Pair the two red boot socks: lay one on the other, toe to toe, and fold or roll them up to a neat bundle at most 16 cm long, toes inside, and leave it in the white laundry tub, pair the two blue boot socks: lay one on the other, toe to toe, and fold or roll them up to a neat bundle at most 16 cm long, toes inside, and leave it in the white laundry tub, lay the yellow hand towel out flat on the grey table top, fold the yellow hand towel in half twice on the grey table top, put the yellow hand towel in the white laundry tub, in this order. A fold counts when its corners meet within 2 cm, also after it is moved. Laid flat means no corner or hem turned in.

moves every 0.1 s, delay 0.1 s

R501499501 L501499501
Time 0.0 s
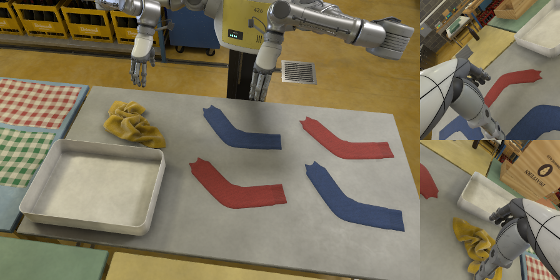C552 R442704493500600500469500405103t509490633i525612635m507613635r489613631e392672580 L544685456500600500531500595104t509510633i525388635m507387635r489387631e635637454

B499502500
B496506500
B491513501
B487519501
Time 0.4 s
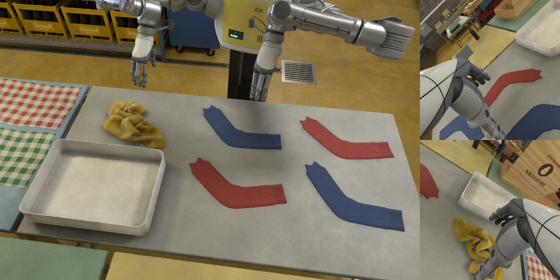C552 R444704493501600500469500405103t509490633i525612635m507613635r489613631e395672581 L547685457501600500531500595104t509510633i525388635m507387635r489387631e639637455

B483526501
B479532502
B474537502
B471541502
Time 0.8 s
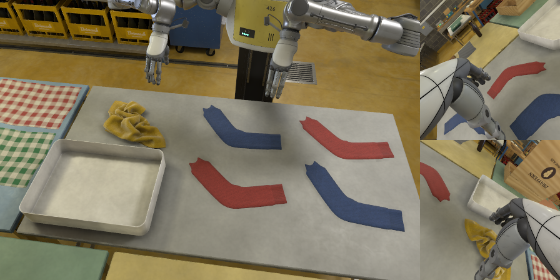C552 R458704497500600500470500405103t509490633i525612635m507613635r489613631e406672583 L561685461500600500530500595104t509510633i525388635m507387635r489387631e650637458

B469546503
B466551503
L503500500 B464554503
B462556503
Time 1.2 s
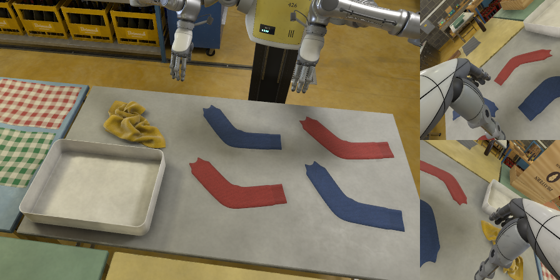C552 R486704504500600500470500404103t509490633i525612635m507613635r489613631e435672590 L589685469500600500530500595104t509510633i525388635m507387635r489387631e680637468

B460559504
B459560504
B459561503
B460560503
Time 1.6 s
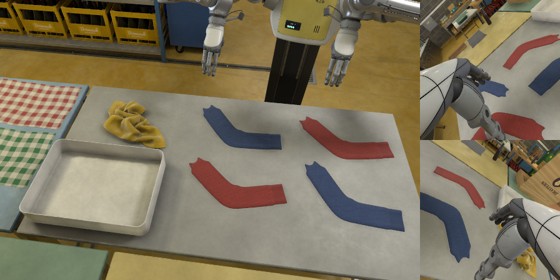C552 R512704511500600500471500404103t509490633i525612635m507613635r489613631e457672596 L616685477500600500529500596104t509510633i525388635m507387635r489387631e703637475

B460559503
B461558504
B462556503
B464552503
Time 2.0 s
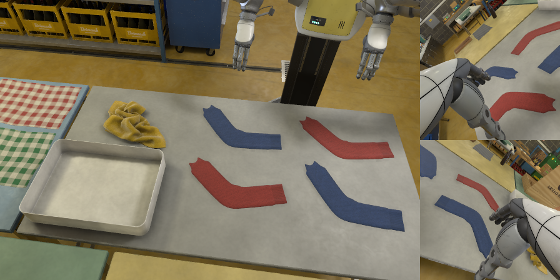C552 R542704519500600500472500404103t509490633i525612635m507613635r489613631e486672603 L646685485500600500528500596104t509510633i525388635m507387635r489387631e733637485

B467549503
B470545503
B473540502
B476535502
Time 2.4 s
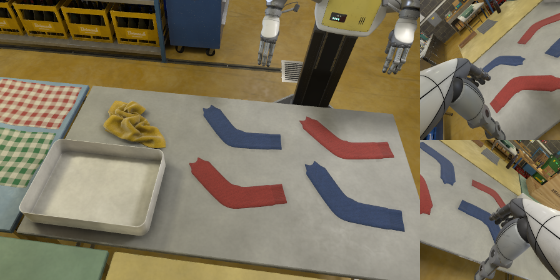C552 R567704525500600500473500404103t509490633i525612635m507613635r489613631e511672610 L671685493500600500527500596104t509510633i525388635m507387635r489387631e758637493

B480529502
B484523501
B488517501
B493511501
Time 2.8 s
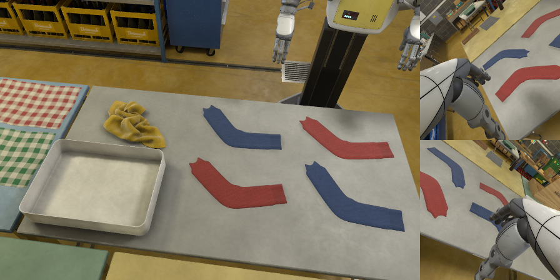C552 R582704530500600500473500404103t509490633i525612635m507613635r489613631e527672614 L686685498500600500527500596104t509510633i525388635m507387635r489387631e776637500

hold
hold
hold
hold
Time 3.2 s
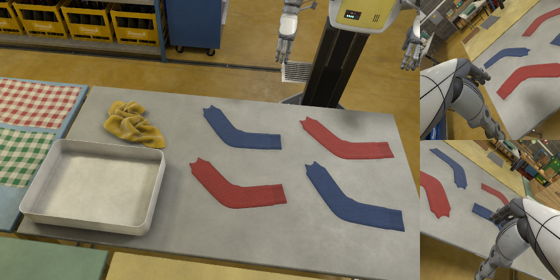C552 R582704530500600500474500404103t509490633i525612635m507613635r489613631e529672614 L686685498500600500526500596104t509510633i525388635m507387635r489387631e777637500

hold
hold
hold
hold
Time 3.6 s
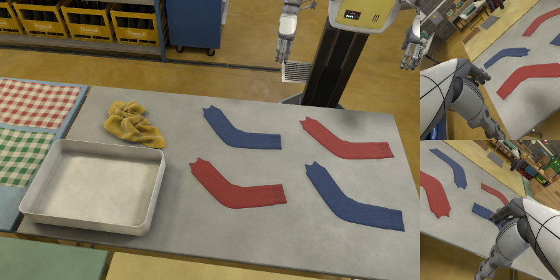C552 R583704530500600500474500404103t509490633i525612635m507613635r489613631e529672615 L687685498500600500526500596104t509510633i525388635m507387635r489387631e777637500

hold
hold
hold
L501500502
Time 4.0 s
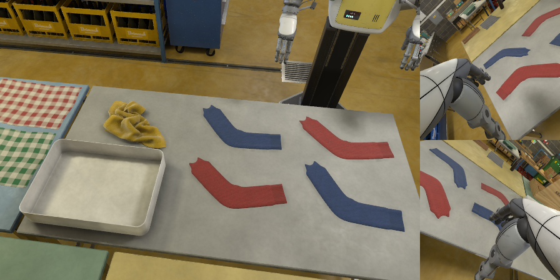C552 R582704530500600500474500404103t509490633i525612635m507613635r489613631e529672615 L686685498500600500526500596104t509510633i525388635m507387635r489387631e777637500

L499501504502500502500
L495504509506499505500
L491507515511497509500e502507499
L487509521517496512500e504510499
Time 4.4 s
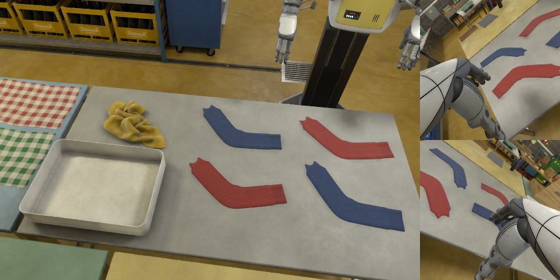C552 R582704530500600500474500404103t509490633i525612635m507613635r489613631e529672615 L684686501495600506526495597104t509510633i525388635m507387635r489387631e777638500

L484509527522494515500e505513499
L480507532527491518500e507518498
L476502536533487521500e509521498
L474494538539483523500e509525499
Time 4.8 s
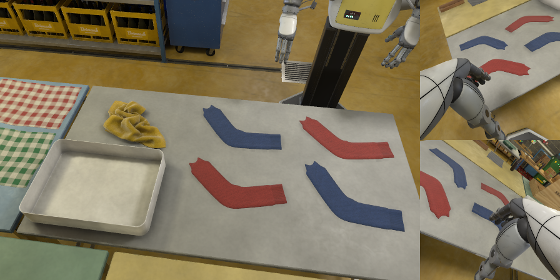C552 R582704530500600500474500404103t509490633i525612635m507613635r489613631e529672615 L673689516466585541518463591104t509510633i525388635m507387635r489387631e780645499

L472484536545479524500e512527500
L471473529552475524500e511528502
L471463516558471522500e514529502
L473456499564466521500e513531504
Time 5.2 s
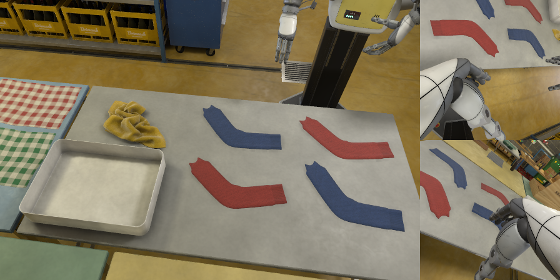C552 R582704530500600500474500404103t509490633i525612635m507613635r489613631e529672615 L661679529431535563512419558104t509510633i525388635m507387635r489387631e783652499

L478455478568464519500e514533506
L485458456573462518500e517536507
L493468434577460516500
L502482419578460516500
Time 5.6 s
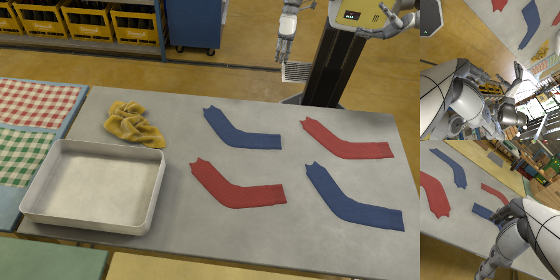C552 R582704530500600500474500404103t509490633i525612635m507613635r489613631e529672615 L650657510407463502533414462104t509510633i525388635m507387635r489387631e790667502

L507498413576462516500
L508511415572464516500
L508521422568466517500
L509531431565466517500
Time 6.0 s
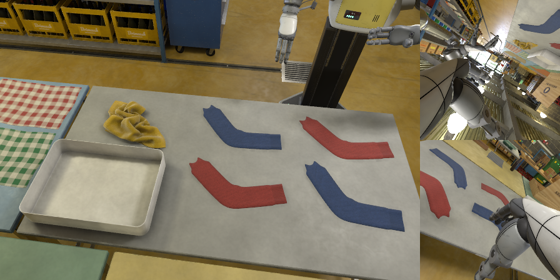C552 R583704530500600500474500404103t509490633i525612635m507613635r489613631e529672615 L654659475430480431571480433104t509510633i525388635m507387635r489387631e791675503

L511540441564467517500e483513492
L515548451562466517500e483510492
L519555461560465517500e484511493
L521560472556464516500e486512494
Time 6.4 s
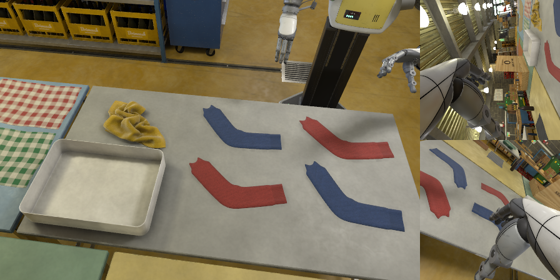C552 R582704530500600500474500404103t509490633i525612635m507613635r489613631e529672615 L660680450467544416589543488104t509510633i525388635m507387635r489387631e786680500

L522560483550464513500e485510494
L522558493544465510500e485507494
L522553502539466507500e487507495
L522548507533468504500e487505495
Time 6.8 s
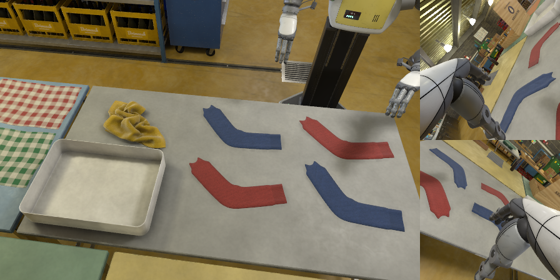C552 R582704530500600500474500404103t509490633i525612635m507613635r489613631e529672615 L671710445490591460562537569104t509510633i525388635m506387635r489387631e779685498

L521541511527471502500e488505496
L519534512522474500500e488505496
L517527512518478499500e491504497
L513521511513482498500e492503497
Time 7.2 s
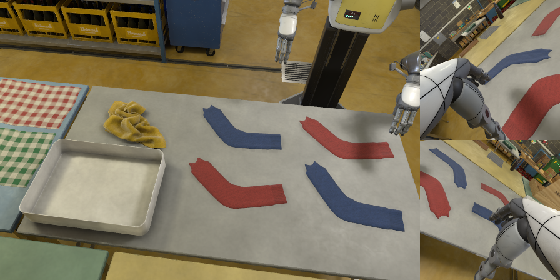C552 R582704530500600500474500404103t509490633i525612635m507613635r489613631e529672615 L678724450497599488533513594104t509510633i525388635m506387635r489387631e777687497

L510514509509487498500e492501497
L507508507506492498500
L504503504
L502501502501499499500
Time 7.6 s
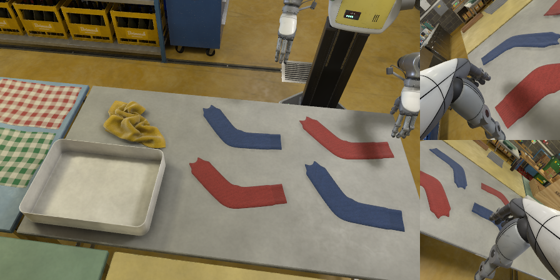C552 R582704530500600500474500404103t509490633i525612635m507613635r489613631e529672615 L682730454500600500517500599104t509510633i525388635m506387635r489387631e775688496

hold
hold
hold
hold
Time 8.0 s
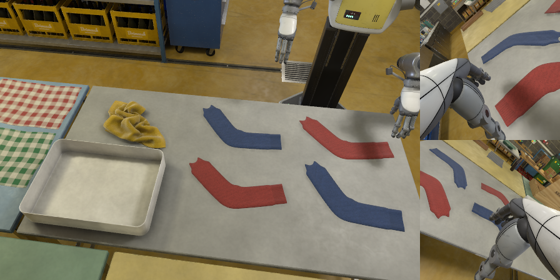C552 R582704530500600500474500404103t509490633i525612635m507613635r489613631e529672615 L682730454500600500517500599104t509510633i525388635m506387635r489387631e774688496

hold
L502498501
hold
hold
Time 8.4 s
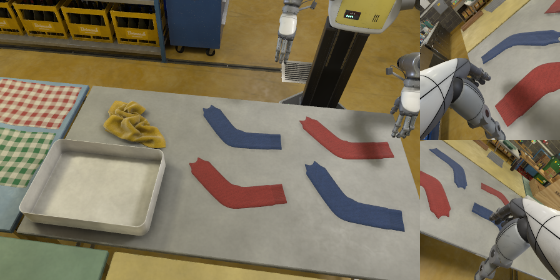C552 R582704530500600500474500404103t509490633i525612635m507613635r489613631e529672615 L682730454500600500517500599104t509510633i525388635m506387635r489387631e774688496

L501499501
hold
hold
R502499501500500499500
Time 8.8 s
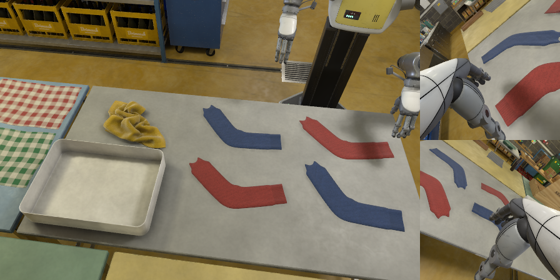C552 R582704530500600500474500404103t509490633i525612635m507613635r489613631e529672615 L682730454500600500517500599104t509510633i525388635m506387635r489387631e775688496

R505500502500501497500
R510502503501502494500e500503497
R515503504501504490500e500500499
R519503504502505486500e501500498
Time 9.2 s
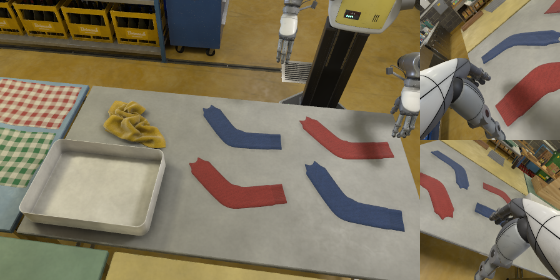C552 R585705531507600501472503404103t509490633i525612635m507613635r489613631e529672615 L682730454500600500517500599104t509510633i525388635m506387635r489387631e775688496

R524503506503507483500e500501498
R528503507504509479500e501503498
R532501507506511476500e499502499
R534499508508513473500e500503498
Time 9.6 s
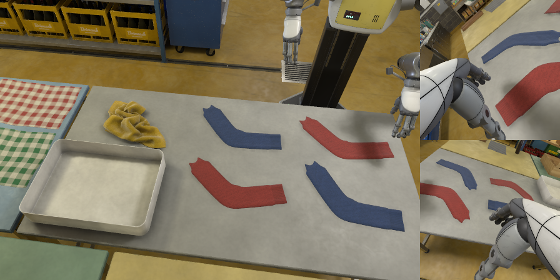C552 R597706533533594504463517409103t509490633i525612635m507613635r489613631e529672615 L682730454500600500517500599104t509510633i525388635m506387635r489387631e775688496

R536496509510515470500e500504500
R537493509513518467500e500504501
R537489508517521464500e500503501
R536485506521524462500e500504500
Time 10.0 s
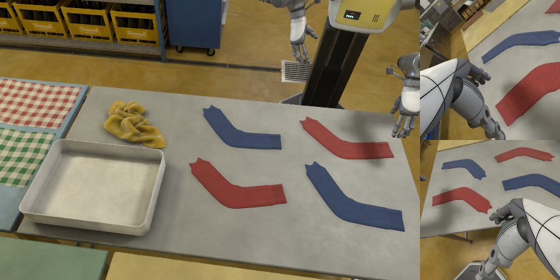C552 R616702537577564504458555428103t509490633i525612635m507613635r489613631e529672615 L682730454500600500517500599104t509510633i525388635m506387635r489387631e775688496

R532482503525527461500e500503501
R528479499529529460500e500503501
R523478495533531460500e500504500
R516478490538533459500e500504501
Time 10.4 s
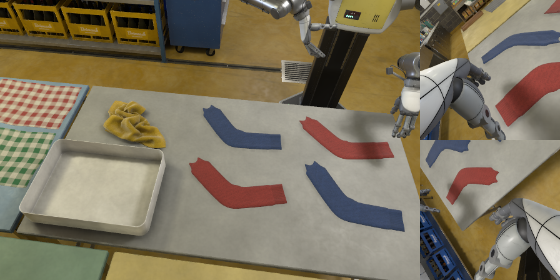C552 R628693536597520487476592468103t509490633i525612635m507613635r489613631e529672616 L682730454500600500517500599104t509510633i525388635m506387635r489387631e775688496

R509479485543534458500e500504501
R503481479546535457500e500505500
R497485473549535456500e500508499
R491489466551536454500e500510497 L501499501
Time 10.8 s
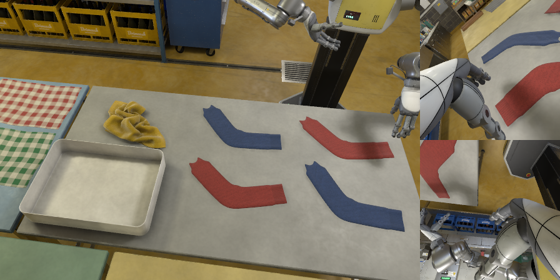C552 R630684526579488440535589529103t509490633i525612635m507613635r489613631e529673616 L682730454500600500517500599104t509510633i525388635m506387635r489387631e775688496

R485493459551537452500e501511491
R481497452551538449500
R478500446549538447500
R479504444544537449500
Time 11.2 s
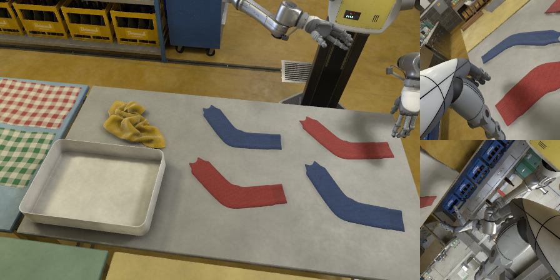C552 R621682506532510406594510533103t509490633i525612635m506613635r489613631e529677613 L682730454500600500517500599104t509510633i525388635m506387635r489387631e775688496

R482509447538535453500
R486514452534534457500e508523463
R490520458533532460500e510521461
R494525464531531463500e512517459
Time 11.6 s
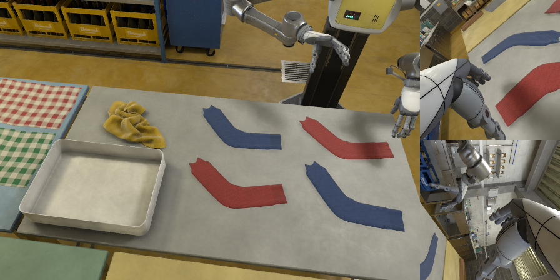C552 R612689484506553415578445471103t509490633i525612635m506613635r489613631e531685600 L682730454500600500517500599104t509510633i525388635m506387635r489387631e775688496

R498530471530530467500e514512458
R502533479529530471500e515510459
R506535486528529475500e517508459
R508534493526529479500e518505460
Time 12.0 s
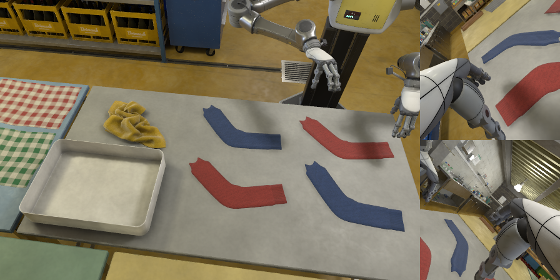C552 R612704473508583444526444421103t509490633i525612635m506613635r489613631e536690583 L682730454500600500517500599104t509510633i525388635m506387635r489387631e775688496

R509533499524528484500e518504463
R509531504522527488500e519501464
R509527507520525492500e519498466
R508523510518524495500e519497468
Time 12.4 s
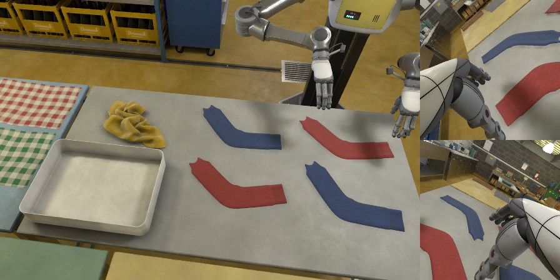C552 R615719474512595471480474406103t509490633i525612635m506613635r489613631e543691569 L682730454500600500517500599104t509510633i525388635m506387635r489387631e775688496

R506519512516522498500e519498471
R505515513513520500500e518497474
R504511513511518502500e516495477
R503508513509515504500e516496479
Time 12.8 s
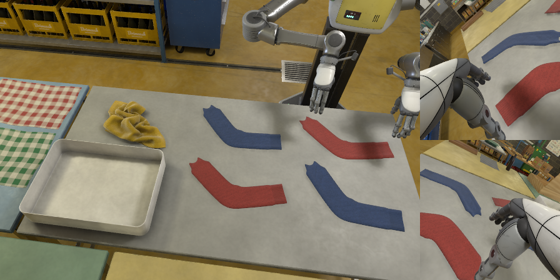C552 R617727479509599489450495413103t509490633i525612635m506613635r489613631e550691557 L682730454500600500517500599104t509510633i525388635m506387635r489387631e775688496

R502505512508513504500e514496482
R502503511506511504500e512496485
R501502509504508504500e510496488
R500500507503506504500
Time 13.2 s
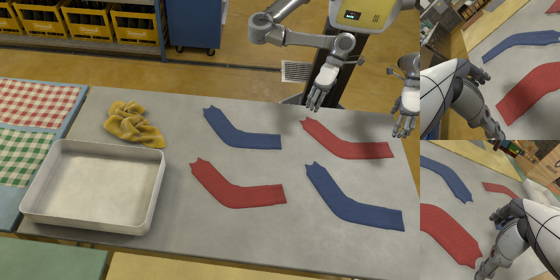C552 R618730485502600498434500425103t509490633i525612635m506613635r489613631e556688550 L683730454500600500517500599104t509510633i525388635m506387635r489387631e775688496

R500500505502504502500
hold
hold
hold
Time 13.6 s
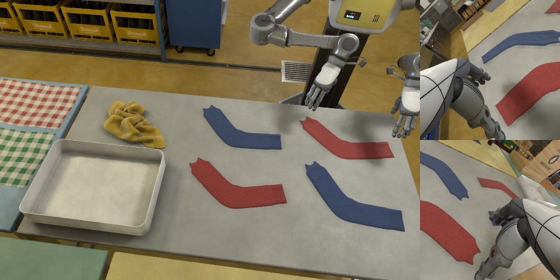C552 R618730486501600500432500427103t509490633i525612635m506613635r489613631e558688548 L683730454500600500517500599104t509510633i525388635m506387635r489387631e775688496

hold
hold
R500498502
hold
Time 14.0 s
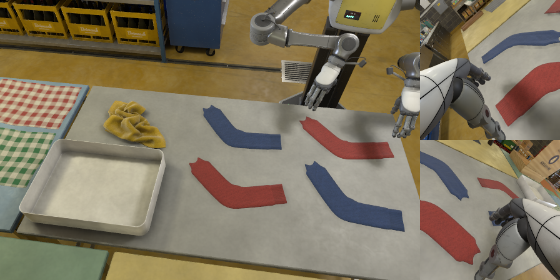C552 R618730486500600500432500427103t509490633i525612635m506613635r489613631e558688548 L683730454500600500517500599104t509510633i525388635m506387635r489387631e775688496

hold
hold
R501510501500500501500t500503501i500497501m500497500r500497500e501496498 L500510501t500497501i500503501m500503500r500503500
R501521501t501506501i500494501m500493500r500493500e501496498 L500521501t501494501i500506501m500507500r500507500
